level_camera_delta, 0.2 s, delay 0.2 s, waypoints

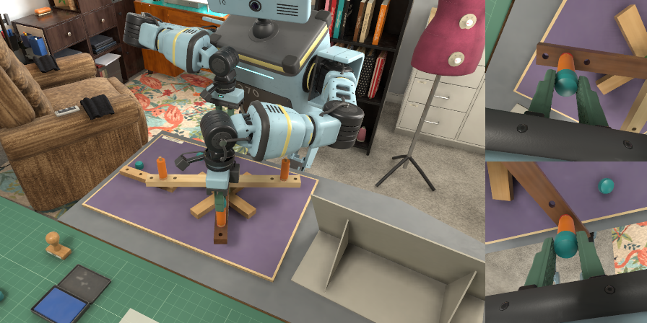R -49 633 1000, 0 100 0, -91 0 42, 27. L -47 634 639, 0 100 0, 8 0 100, 26. Base. Camera 798, 1 62 78, 100 -1 0

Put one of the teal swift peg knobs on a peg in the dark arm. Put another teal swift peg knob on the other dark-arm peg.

R500500500500501500518 L500500500500500500519 B500500500
